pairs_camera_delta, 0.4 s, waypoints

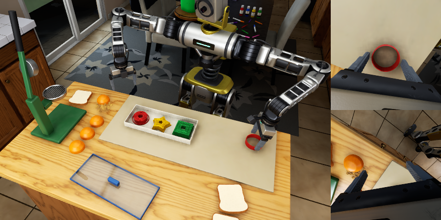R -223 -136 1325, 0 72 69, 91 -29 30, 110. L 408 132 1100, -17 70 70, 10 -69 71, 88. Base. Camera 1843, -1 -72 -69

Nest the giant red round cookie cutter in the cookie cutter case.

R: position x=+0 y=+1 z=+0 rotation rx=-0.2 ry=+0.3 rz=-0.3 | L: position x=+0 y=+6 z=+6 rotation rx=-0.1 ry=+0.0 rz=+0.0 | base forward=+0 left=+0 turn_left=+0.0
